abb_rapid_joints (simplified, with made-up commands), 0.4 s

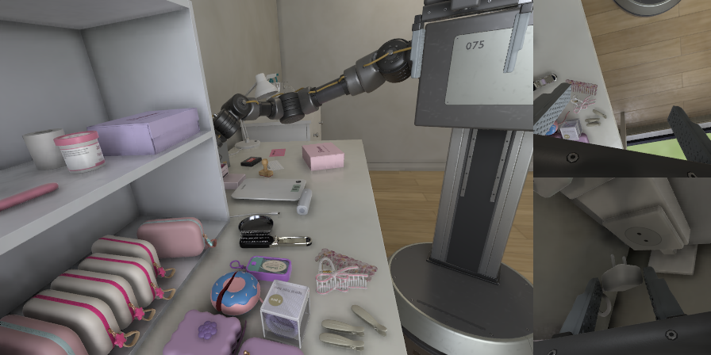R joints 25 66 -9 78 -45 -26 -10, 611 -696 94, 75 -23 -62, 58 -22 79, 48. L joints 151 -12 -131 89 -28 60 -156, 455 -50 342, 0 0 -100, 0 100 0, 110. Torso joints 553. Camera 995 17 368, -67 -64 -38, -65 75 -10
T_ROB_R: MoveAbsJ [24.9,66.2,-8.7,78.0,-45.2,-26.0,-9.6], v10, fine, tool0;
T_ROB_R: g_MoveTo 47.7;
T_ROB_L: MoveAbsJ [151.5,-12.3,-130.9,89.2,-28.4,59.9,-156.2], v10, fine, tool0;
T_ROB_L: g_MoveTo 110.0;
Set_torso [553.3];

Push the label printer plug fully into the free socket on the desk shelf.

T_ROB_R: MoveAbsJ [20.8,64.0,-3.0,76.8,-41.1,-22.9,-1.7], v60, fine, tool0;
T_ROB_R: g_MoveTo 38.3;
